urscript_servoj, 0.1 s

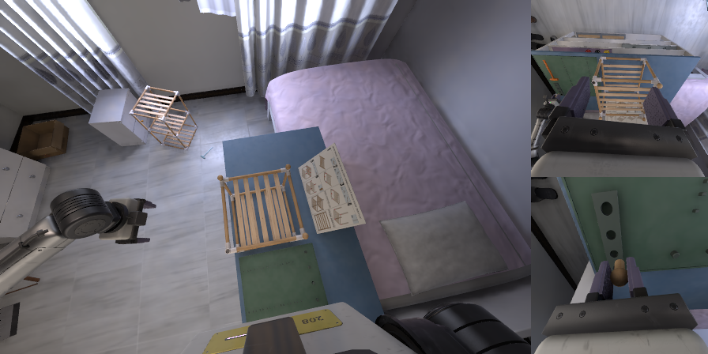R joints -50 21 -41 77 -39 -32 -20, -199 -196 89, 0 0 -100, 100 9 0, 24. L joints 38 74 -49 136 75 -90 139, 337 321 543, 0 -5 -100, 99 -14 1, 84. Torso joints 721. Base. Camera 215 -10 1064, 36 -6 -93, -17 -98 0
servoj([-0.8711, 0.3615, -0.7147, 1.3358, -0.6738, -0.5583, -0.3436]) # right
rq_move(190) # right
servoj([0.6644, 1.2874, -0.8575, 2.3784, 1.3149, -1.5709, 2.4268]) # left
rq_move(26) # left
set_torso([0.721])
set_base([0.000, 0.000, 0.0000])

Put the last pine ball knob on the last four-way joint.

servoj([-0.8349, 0.4325, -0.8456, 1.5633, -0.5494, -0.7838, -0.6135]) # right
rq_move(255) # right
servoj([0.6653, 1.2879, -0.8570, 2.3780, 1.3154, -1.5719, 2.4261]) # left
set_base([0.000, 0.000, -0.0001])
